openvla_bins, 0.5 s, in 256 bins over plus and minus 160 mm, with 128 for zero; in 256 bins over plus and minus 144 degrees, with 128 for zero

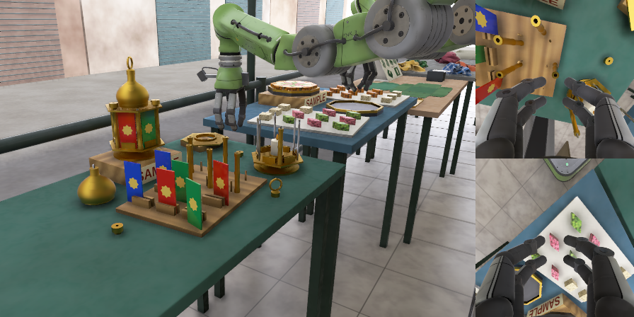R 408 -246 1341, 0 94 34, -95 10 -29, 28, tips 19 -22 146, 18 22 146, -18 22 146, -18 -22 146. L -18 -95 1053, 1 94 34, 34 -32 89, 28, tips 18 22 147, 18 -22 147, -18 -21 147, -18 21 146. Base. Camera 422, 0 -94 -34

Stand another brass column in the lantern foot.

128 128 128 128 128 128 58 128 128 128 128 128 128 128 128 128 128 128 128 128 137 132 128 128 128 57 128 128 128 128 128 128 128 128 128 128 128 128 128 128 128
